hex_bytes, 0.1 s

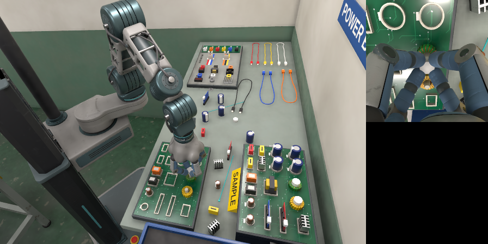R -54 654 470, 0 100 -1, 51 -1 -86, 15, tips 0 -16 155, 17 0 156, 0 17 156, -17 0 156. Base. Camera 1531, -8 68 73, 99 12 0

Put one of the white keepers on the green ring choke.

800800800800800800FFF800800800800800800800800800800800800800800800
